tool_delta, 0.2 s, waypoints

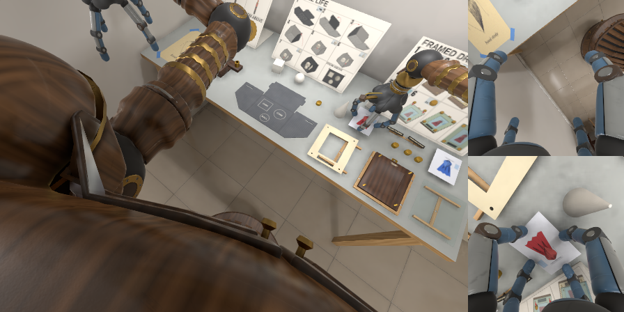R 589 698 515, 0 100 1, 63 0 78, 110, tips 0 -63 178, 49 -1 179, 0 67 179, -48 0 178. L -359 409 642, 0 100 0, 89 0 -45, 195, tips 0 110 179, 110 0 179, 0 -110 179, -110 0 179. Base. Camera 725, 0 90 43, 100 0 0

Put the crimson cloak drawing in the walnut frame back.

R496494477500500499485t500509498i482501495m500483498r518501495 L500500500500500500500 B500500500
